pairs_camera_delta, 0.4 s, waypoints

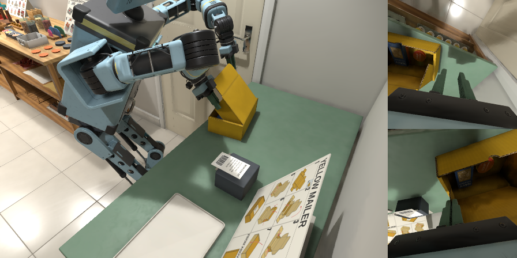R 102 -96 1022, 59 76 27, 47 -60 65, 2. L 191 -301 1214, 27 82 50, 44 -57 69, 28. Base. Camera 715, 0 -77 -64

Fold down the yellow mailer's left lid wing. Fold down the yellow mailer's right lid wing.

R: position x=+0 y=+0 z=+0 rotation rx=+0.1 ry=+0.0 rz=+0.0 grip=-2 | L: position x=+6 y=-10 z=-13 rotation rx=+3.3 ry=+8.5 rz=+6.4 grip=-28 | base forward=+0 left=+0 turn_left=+0.0
